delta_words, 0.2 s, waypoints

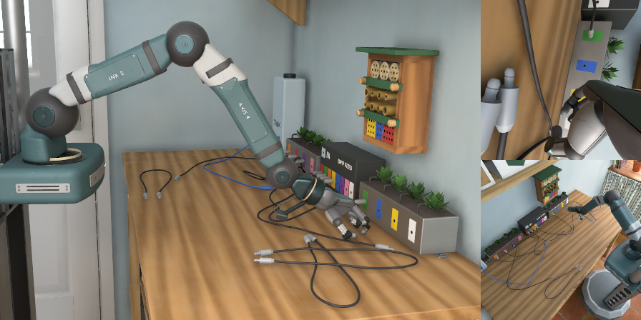R 287 458 1235, 55 63 -55, 71 0 71, 13, tips 17 27 106, 18 66 107, 6 43 74. Base. Camera 479, 0 22 97, 100 -2 0

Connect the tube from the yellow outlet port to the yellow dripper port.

R right 1 down 19 away 1 tipaway 0 open 1t500500501i500501500m500500501 B500500500
